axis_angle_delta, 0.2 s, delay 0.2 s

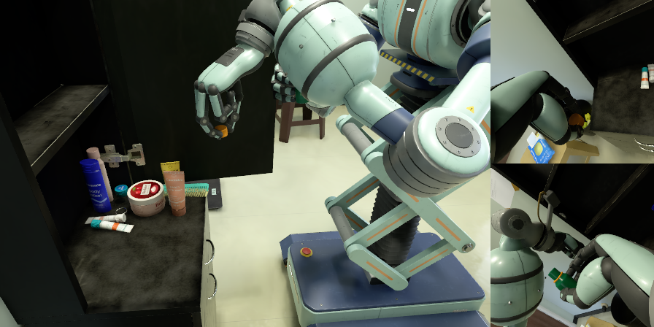R 414 211 359, 0 100 0, 100 0 1, 19, tips 17 30 124, 21 64 124, 4 62 125, -12 59 121. L 563 278 308, 0 1 -100, -85 -53 -1, 13, tips 15 -30 124, 24 -59 126, 6 -57 126, -10 -42 56. Camera 557 781 540, -6 -85 -52, -100 7 0

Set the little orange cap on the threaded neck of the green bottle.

right position: 0.0 0.0 0.0; gripper: 0.4; thumb: 0.1 2.9 -1.1; index: 0.0 -1.4 -0.5; middle: 0.1 -1.1 -0.5; ring: 0.1 -0.4 -0.2
left position: -3.9 -1.4 7.3; rotation: -0.02 0.06 1.00 7.4; gripper: 0.0; thumb: 0.2 -1.4 -0.4; index: -0.2 0.7 -0.2; middle: 0.0 0.6 -0.3; ring: 0.0 0.0 0.1
